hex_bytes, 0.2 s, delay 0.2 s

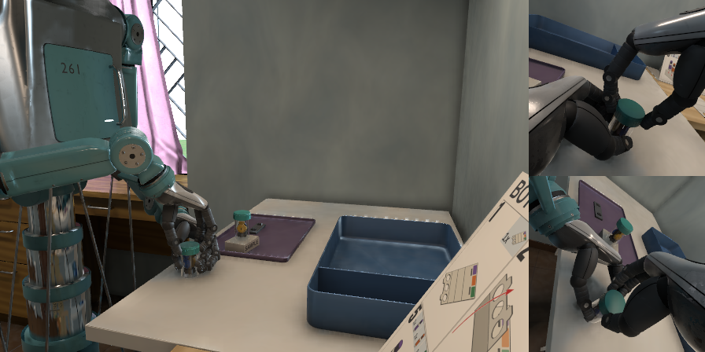R -147 266 755, 0 100 1, 80 -1 60, 30, tips 11 25 124, 25 69 125, 6 71 125. L -145 300 755, -5 46 -89, -100 0 5, 25, tips 13 -27 124, 20 -66 125, 4 -68 125. Base. Camera 326, 0 17 99, 100 0 0

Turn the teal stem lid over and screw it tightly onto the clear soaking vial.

800800800800800800A727FF7F08018028227F77F680E801800800800800800800B338078128008017EE8027F17F0802800800800
